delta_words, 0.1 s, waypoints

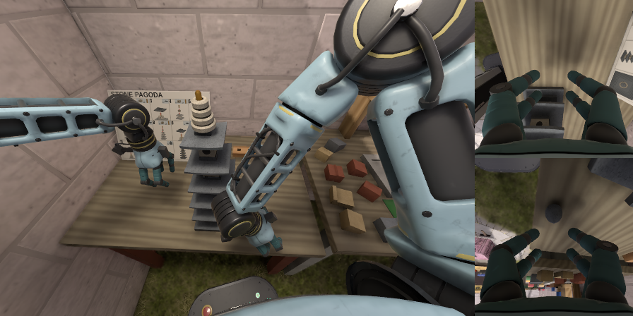R 91 482 153, 45 88 12, -26 0 97, 41, tips 18 -29 131, 19 29 131, -19 28 131, -19 -28 131. L -233 403 296, 0 100 0, 4 0 100, 40, tips 18 28 131, 19 -28 131, -19 -28 131, -19 28 131. Base. Camera 1252, 0 73 68, 100 0 0

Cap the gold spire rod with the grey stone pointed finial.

R down 12 away 1 tipaway 0 close 1t500500500i500500500m500499500r500500500 L right 0 tipaway 0t500501500i500500500m500500500r500500500 B500500500
